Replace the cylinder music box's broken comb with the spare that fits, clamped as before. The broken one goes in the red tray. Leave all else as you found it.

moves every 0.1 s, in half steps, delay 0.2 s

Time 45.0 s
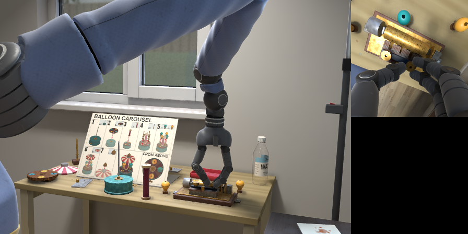C508 R532598561500600500600500503009t500482676i515515678m485511677e543454467

R497496498500496500500
Rt500505499i500495498m500497499
hold
hold
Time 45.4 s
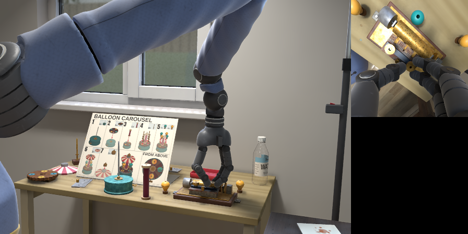C508 R532598561500600500595500531009t500482676i515516678m485511677e542454467

Ri500495498
R497496501
hold
R497496501
hold
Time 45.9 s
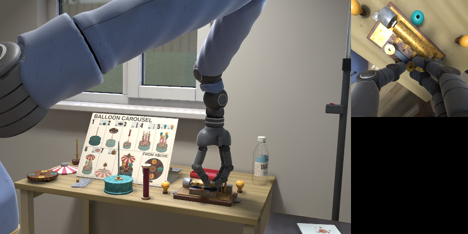C508 R532598561500600500595500531009t500482676i515516678m485511677e542454467

hold
R496494499e510516499
R496492499e515522496
hold
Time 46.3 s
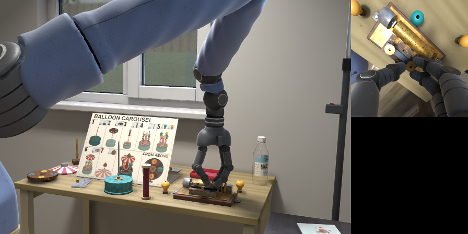C508 R532598561500600500595500530009t500482676i515516678m485511677e542454467

R498496499
hold
hold
R498476499500506500500e509514490
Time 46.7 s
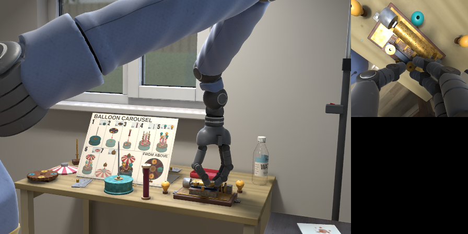C508 R532598561500600500595500530009t500482677i515516678m485511677e544456466

R500456500500512500500t500504498i500496498m500498499e519524479
R512452501500528500500e526536476
R525458505500546500500e531552480
R545470509500560500500i500496499e528554487
